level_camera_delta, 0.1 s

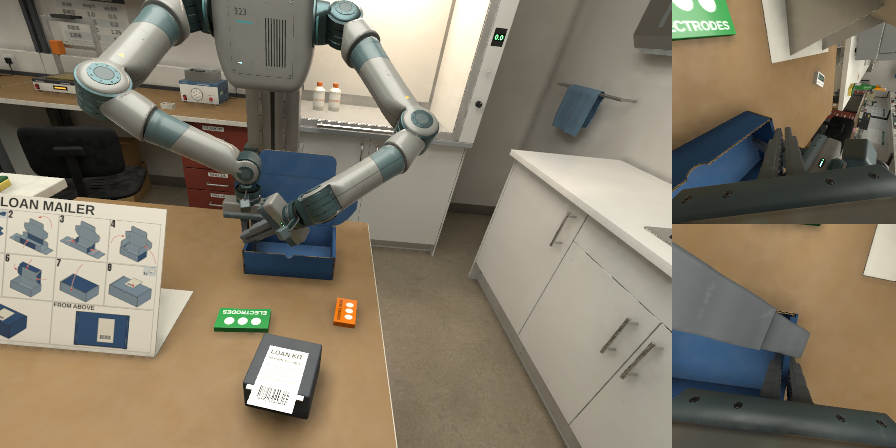R -196 582 767, 0 100 0, -100 0 0, 9. L -189 495 710, -73 61 31, -64 -77 0, 5. Base. Camera 1388, 5 52 85, 100 -9 0

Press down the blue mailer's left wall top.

R500500500500500500498 L500504500500500500497 B500500500
